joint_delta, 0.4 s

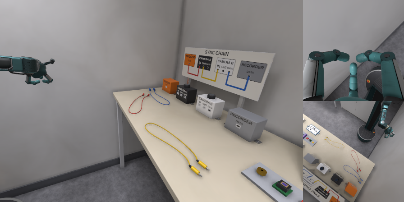R joints -14 15 65 85 -70 82, 456 296 142, 6 67 -74, -6 -74 -67, 17, tips 0 -19 135, 14 8 135, -14 8 135. Torso joints 833. Base. Camera 533 -735 377, 53 75 -38, 82 -56 4

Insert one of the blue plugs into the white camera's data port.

R502503492501498495502t500501501i502501501m498501501 B572497449
